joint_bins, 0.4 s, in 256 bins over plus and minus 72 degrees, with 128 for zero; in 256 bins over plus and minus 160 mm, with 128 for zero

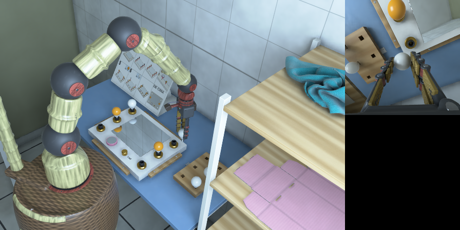R joints 31 16 36 91 0 37 16, 506 -280 144, 1 -1 -100, 73 68 0, 42. Torso joints 296. Base. Camera -645 -665 1307, 70 27 -66, 40 -92 5

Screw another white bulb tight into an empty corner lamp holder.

122 125 130 132 128 124 107 76 128 128 128 128
